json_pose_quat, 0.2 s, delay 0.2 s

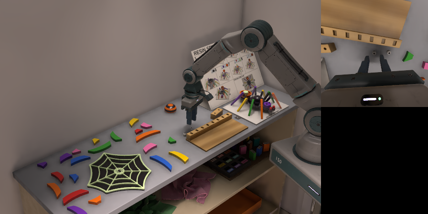R 346 -462 57, 0 0 -100, 85 52 -1, 31. Base. Camera 1200 1038 1108, -37 -79 -50, -91 42 0
{"arm": {"position": [0.346, -0.462, 0.057], "rotation": [0.002, -0.489, -0.872, 0.002], "gripper": 0.031}, "base": [0.000, 0.000, 0.000]}

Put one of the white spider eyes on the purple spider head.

{"arm": {"position": [0.346, -0.462, 0.052], "rotation": [0.001, -0.489, -0.872, 0.002]}, "base": [0.000, 0.000, -0.001]}
